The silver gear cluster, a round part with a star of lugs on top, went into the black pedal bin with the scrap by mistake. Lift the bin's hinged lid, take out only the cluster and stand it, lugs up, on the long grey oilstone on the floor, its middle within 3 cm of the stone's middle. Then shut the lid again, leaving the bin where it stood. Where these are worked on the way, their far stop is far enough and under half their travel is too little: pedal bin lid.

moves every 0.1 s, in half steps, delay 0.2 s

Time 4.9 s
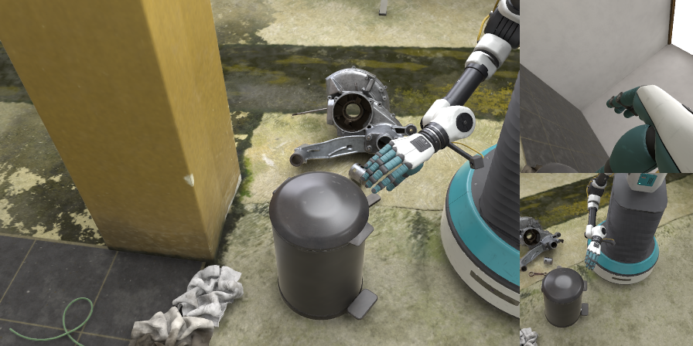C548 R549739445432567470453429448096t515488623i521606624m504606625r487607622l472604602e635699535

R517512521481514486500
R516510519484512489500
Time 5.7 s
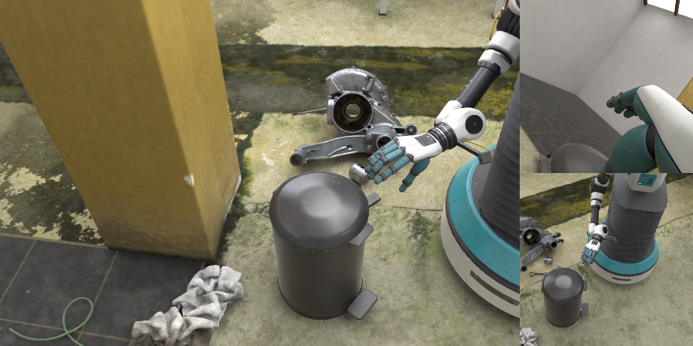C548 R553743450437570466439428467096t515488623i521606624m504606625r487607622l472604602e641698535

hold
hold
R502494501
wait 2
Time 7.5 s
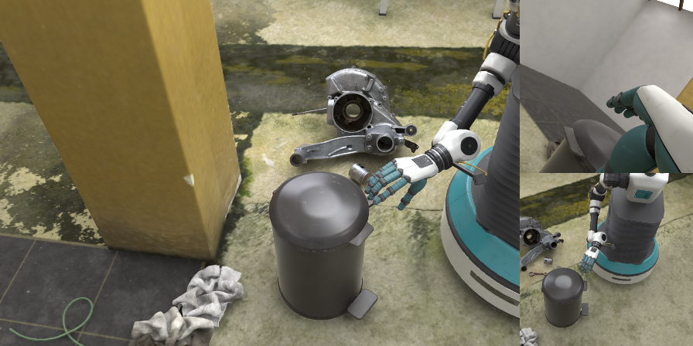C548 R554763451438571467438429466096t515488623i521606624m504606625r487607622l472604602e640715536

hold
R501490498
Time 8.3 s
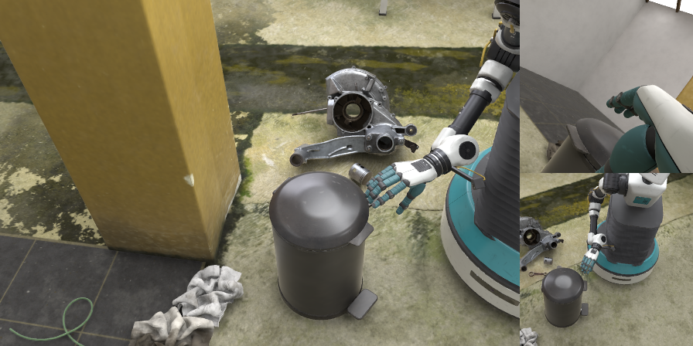C548 R553764450437569466439428467096t515490624i521603625m504604625r488604622l472603603e639720537

R470522481499488502500t500505500i500496500m500495500r500495500l501496502
R470522481499488502500t500504500i500498500m500499500r500497500l500498501
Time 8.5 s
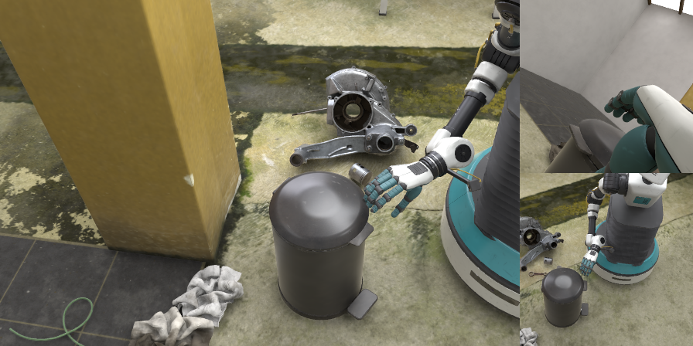C548 R550767448438569463441427465080t515499624i521594625m504595625r488595622l472596607e634721537

R470522481499486502500t500511501i500495501m500498500
R470522481498486501500t500504500i500498500m500499500
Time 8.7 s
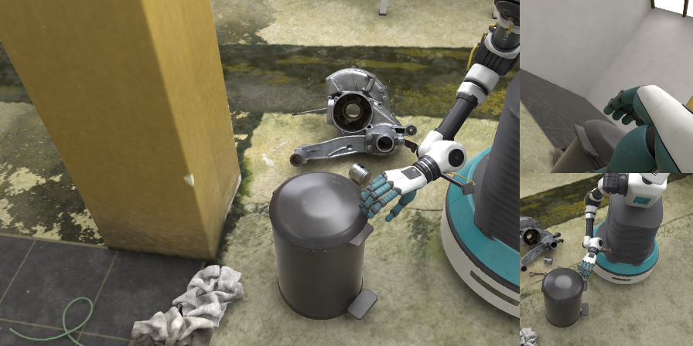C548 R548769446439568460443427463077t515501624i521592625m504593625r488593622l472594607e630722536

R470520481498488501500t500498500i500501500m500498500
R468516479499492502500
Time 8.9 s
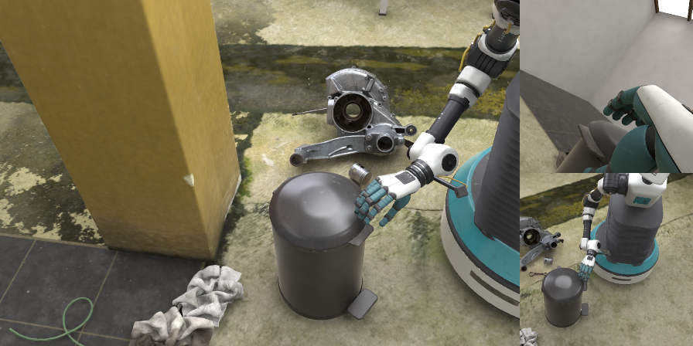C548 R545771444440568457445426460069t515507625i521589626m504592625r488592622l472594608e625723536

R468506479i500501500
R472490480500498500500
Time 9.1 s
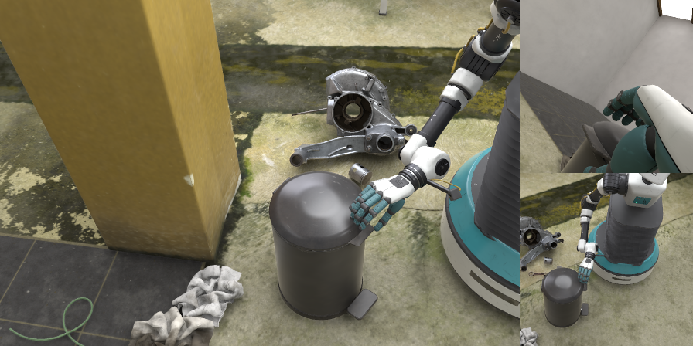C548 R541774442441567455447426459074t515503625i521591626m504591625r488592622l472594608e621724534

R479474486
R488454492501502498500
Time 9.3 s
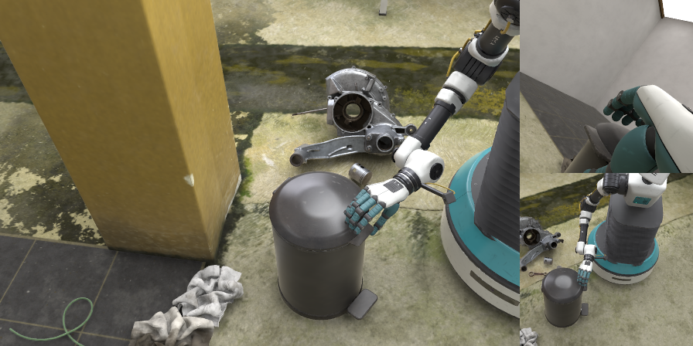C548 R538773440442567454447426459074t515502625i521591626m504591625r488592622l472594608e619725533

R492436500502506499500
R492422506502508499500
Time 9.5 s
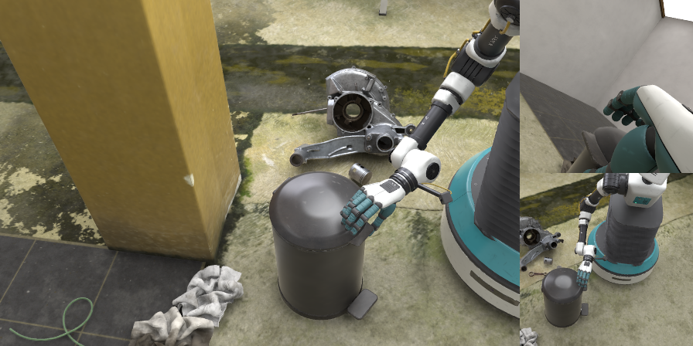C548 R537770440442568455446426459076t515501624i521591626m504591625r488592622l472594608e618725533

R487414509502512499500t500503500
R485416510502514499500
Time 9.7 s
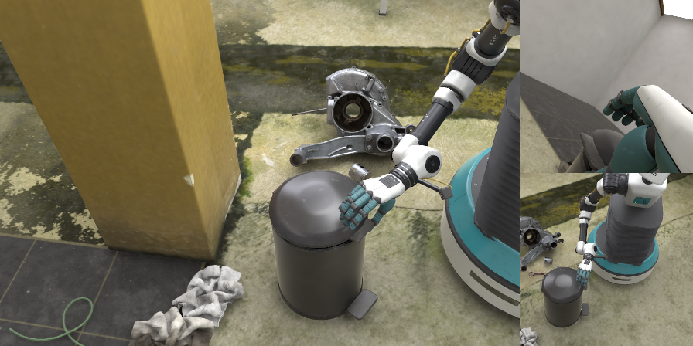C548 R536762441441569457444427460077t516500624i521591626m504591625r488592622l472594608e619724534

R482418512502516499500t499504500
R479422515502518499500
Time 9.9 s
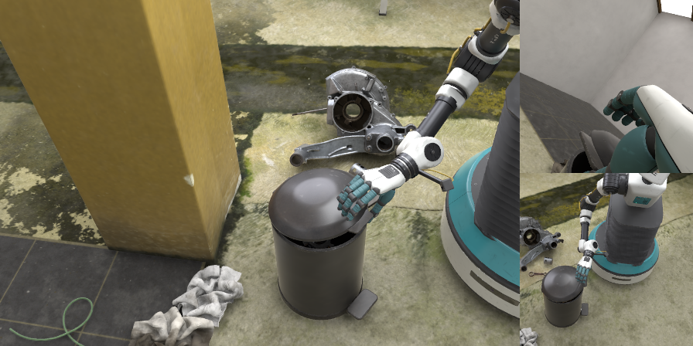C548 R535756441440569460443428461077t516500624i521591626m504591625r488592622l472594608e621724534

R475424516502520499500t500505501
R468418520501522498500
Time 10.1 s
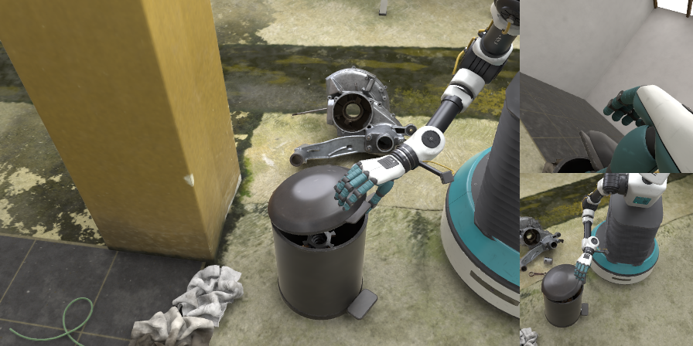C548 R532747443438570464439429465076t514500624i521591626m504591625r488592622l472594608e624725532

R462414525501526496500
R452408532503530497500t501507501
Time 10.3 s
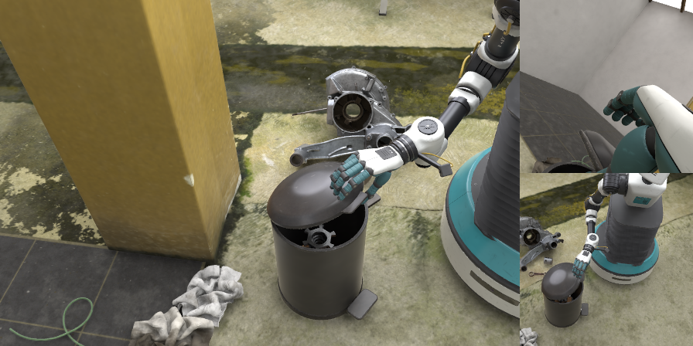C548 R530742445437571467437429467077t514499624i521591626m504591625r488592622l472594608e627727529

R443406540504534495500t501506501
R434408550504538495500
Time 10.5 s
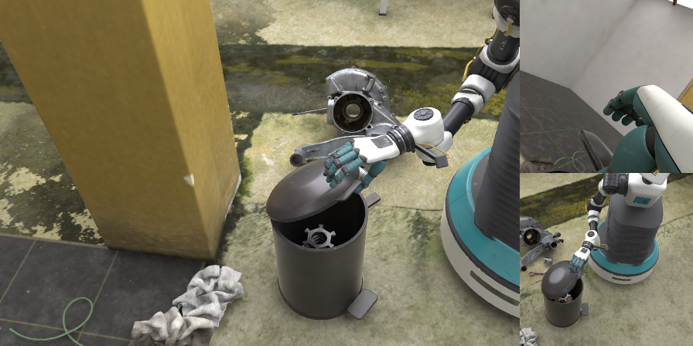C548 R526734448436572473433431473074t514502624i521591626m504591625r488592622l472594608e627729525

R428412557504540495500t501503500
R423420562504542495500
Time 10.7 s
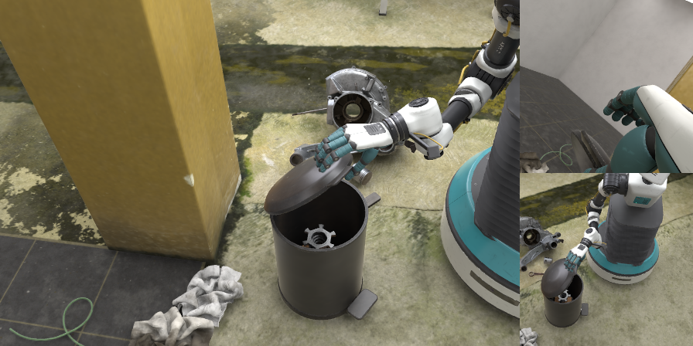C548 R520726452435574481429432480072t515504625i521591626m504591625r488592622l472594608e620729524

R419426567501542496500t500501500
R418436573501544496500
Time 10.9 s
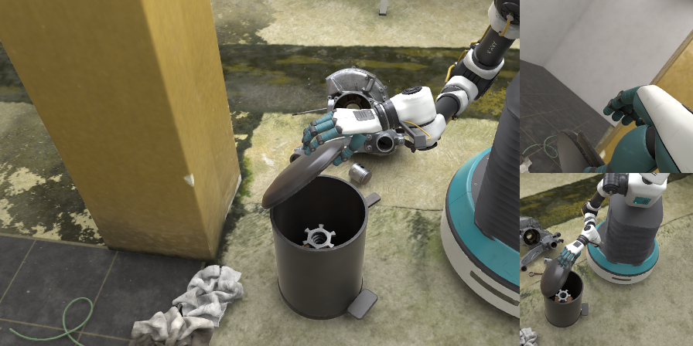C548 R513719458435575489426434488071t516505625i521591626m504591625r488592622l472594608e609728525

R417446577501546496500t499500500
R417456577501546496500
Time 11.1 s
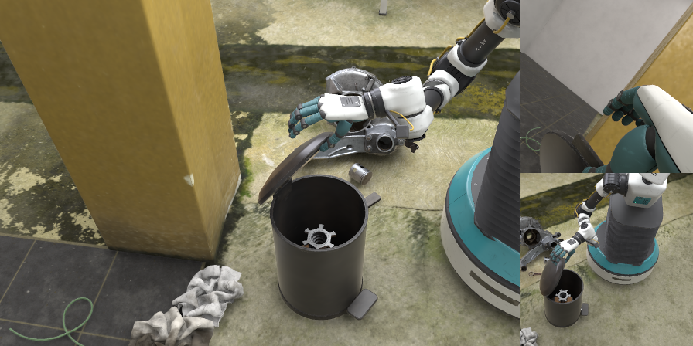C548 R505713465435576498424435498072t516504625i521591626m504591625r488592622l472594608e597724528

R419464577501544496500t499499500
R429474570501538498500
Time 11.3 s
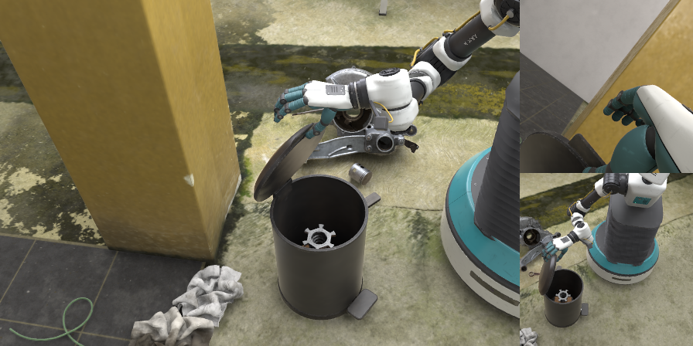C548 R496709474438578509423437512072t515504625i521591626m504591625r488592622l472594608e586719530

R442482559501532498500
R461488543501524498500
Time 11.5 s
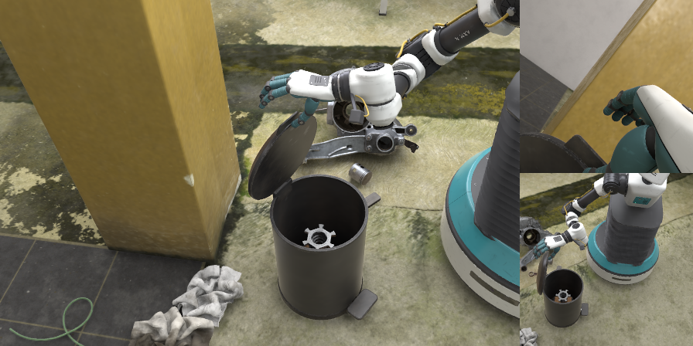C548 R489707481440578516424438521073t515503625i521591626m504591625r488592622l472594608e579714531

R476492527501516498500t499500500
R496494507t500499500
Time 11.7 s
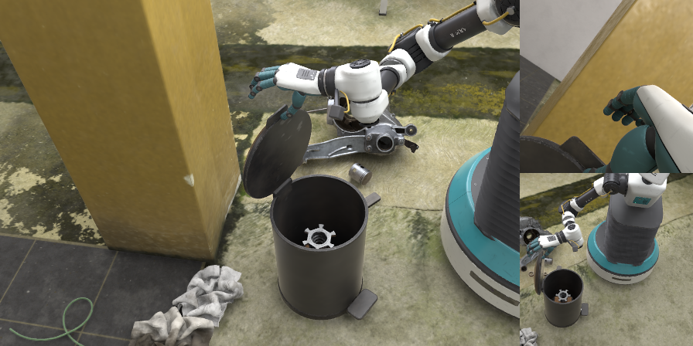C548 R486706484442579520425439525073t515503625i521591626m504591625r488592622l472594608e576712531

R515496490501502498500
R537502471500496492500
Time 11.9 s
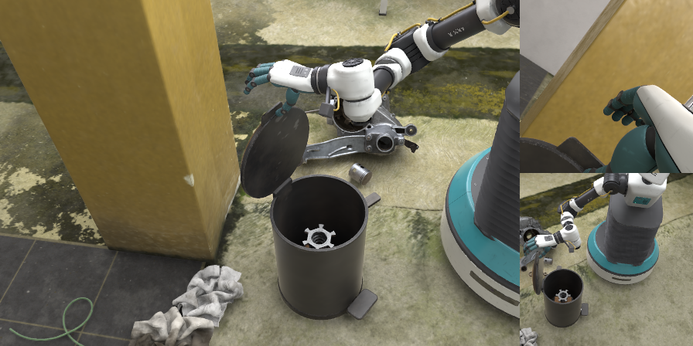C548 R485706486443579522426439528074t515503625i521591626m504591625r488592622l472594608e575712530

R551508456498490483500
R568514440499484475500
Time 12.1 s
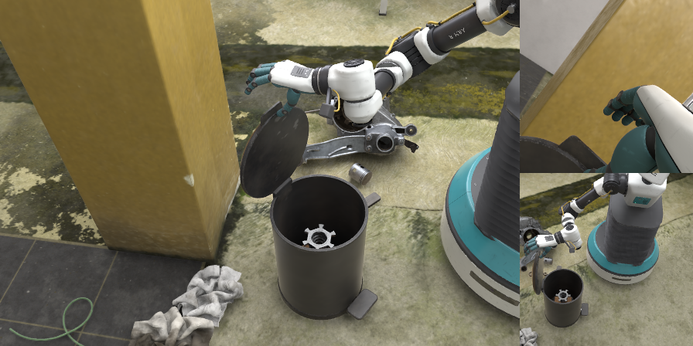C548 R487706483445580522424440527074t515502625i521591626m504591625r488592622l472594608e576715526

R581518431498480470500
R588522422499480466500
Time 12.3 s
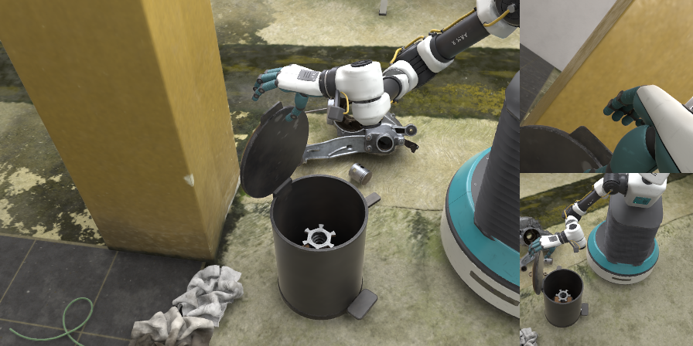C548 R493708478450584519419446524074t515502625i521591626m504591625r488592622l472594608e579720520

R587524424499478466500
R577538430497478464500
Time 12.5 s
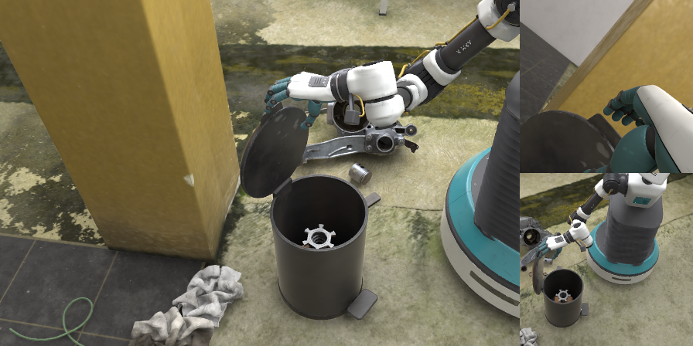C548 R502711471457589515413455519074t515502625i521591626m504591625r488592622l472594608e584726509

R563556445497476466500
R541580464497476466500
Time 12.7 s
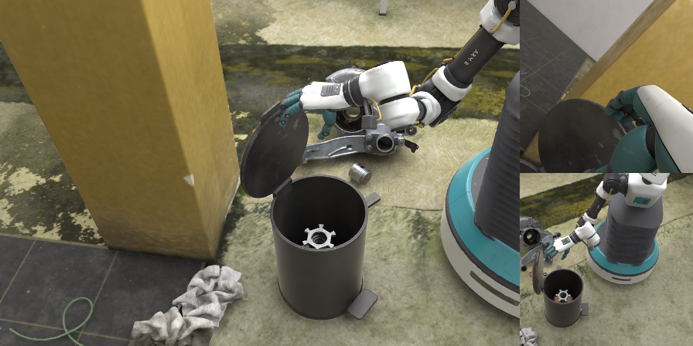C548 R509714464467594512407465512074t515502625i521591626m504591625r488592622l472594608e589731498

R522598481496474470500
R505612495495476472500
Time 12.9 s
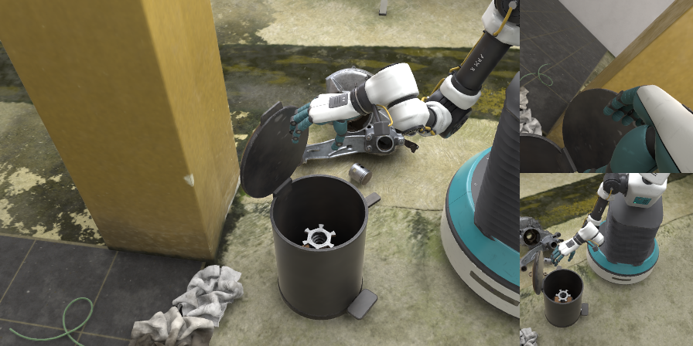C548 R514721459477597509403476505074t515502625i521591626m504591625r488592622l472594608e593732495

R496618505495476472500
R492614508495478474500
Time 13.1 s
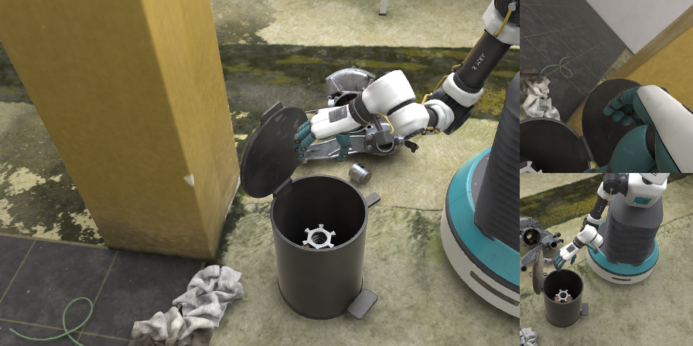C548 R515735459487599505401488495074t515502625i521591626m504591625r488592622l472594608e595732503

R490606508494480478500
R492586506495484482500
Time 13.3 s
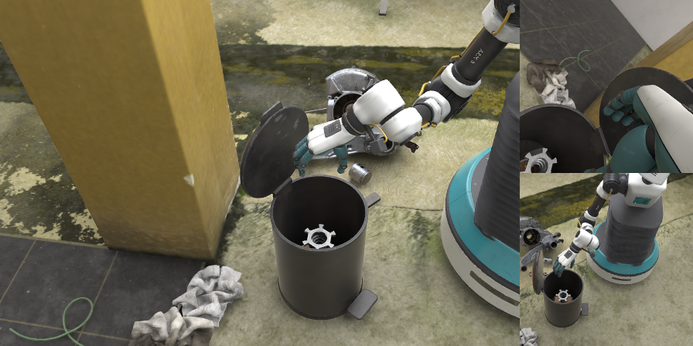C548 R515743459494600504401494490074t515502625i521591626m504591625r488592622l472594608e594730512

R495562505495488486500
R497532503498492493500
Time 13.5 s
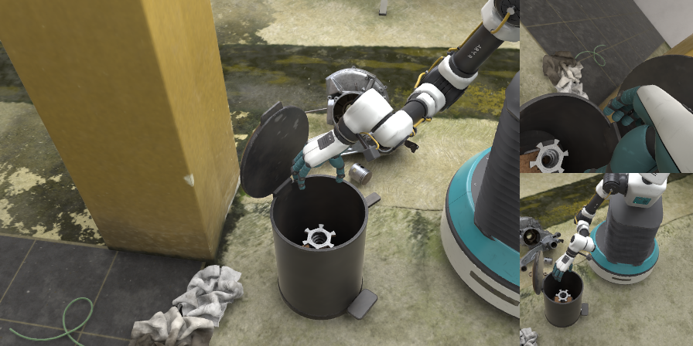C548 R514753460500600502401501484074t515502625i521591626m504591625r488592622l472594608e594728517

hold
hold
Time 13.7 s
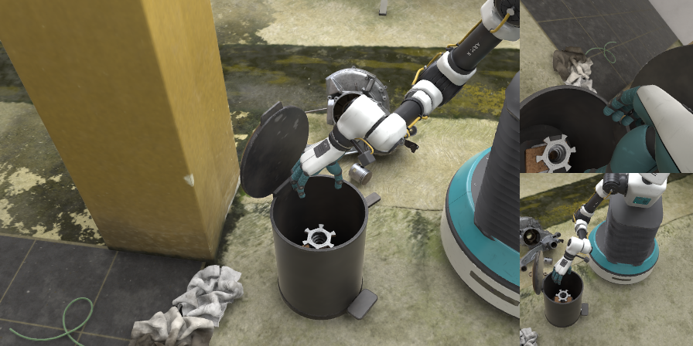C548 R514757460504600501402504481074t515502625i521591626m504591625r488592622l472594608e593727519

hold
hold
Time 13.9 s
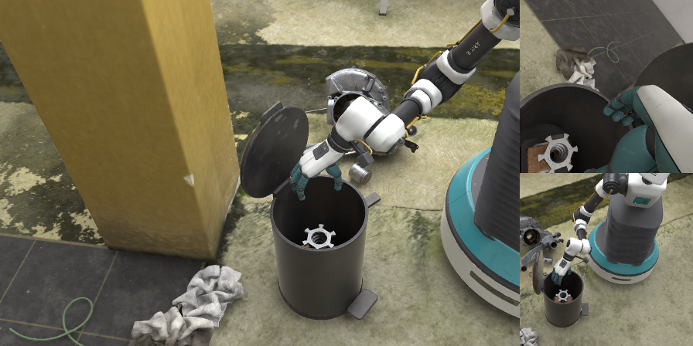C548 R514757460504600501402504481074t515502625i521591626m504591625r488592622l472594608e593727519

hold
R502514501501508498500t500487499i500513499m500513500r500509500l500508496
R500534500499516496500
R500558500500524494500r500509500l500507496
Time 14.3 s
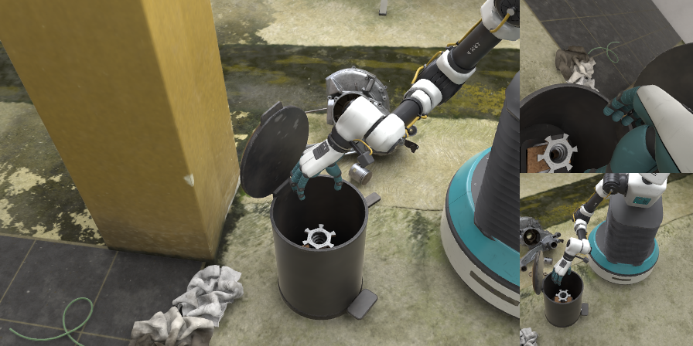C548 R514758460504600501402504482081t515499625i521595626m504595626r488594622l472595607e593727519

R500570500500530492500r500506500l499505497
R500578500500534492500
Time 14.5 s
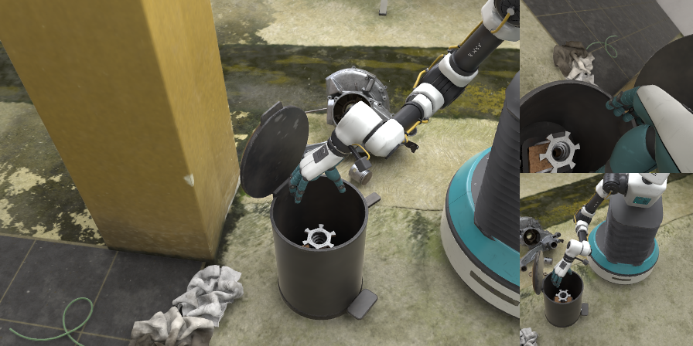C548 R514765460507600500401507492096t515490624i521604625m504604625r487602622l473599605e595729515

R499584502500534492500
R499590502500532492500
